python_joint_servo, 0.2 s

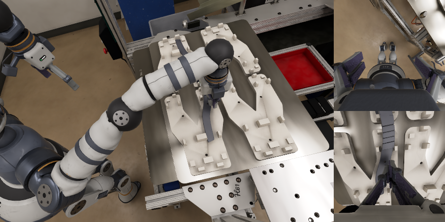R joints 134 12 -63 28 51 -98 103, 516 -443 48, 3 0 -100, 66 -75 2, 0. L joints 160 5 88 76 -38 -104 77, 280 -28 192, 0 0 -100, 0 -100 0, 120. Torso joints 407. Camera 207 -554 603, 31 36 -88, 55 -82 -15
right.servo_j([2.338, 0.205, -1.101, 0.485, 0.886, -1.712, 1.791])
right.gripper.move(0.000)
left.servo_j([2.798, 0.085, 1.541, 1.319, -0.667, -1.820, 1.341])
left.gripper.move(0.120)
torso.move(0.407)

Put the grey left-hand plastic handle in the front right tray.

right.servo_j([2.398, 0.186, -1.065, 0.582, 0.926, -1.656, 1.747])
right.gripper.move(0.040)
left.servo_j([2.797, 0.083, 1.540, 1.316, -0.667, -1.821, 1.341])
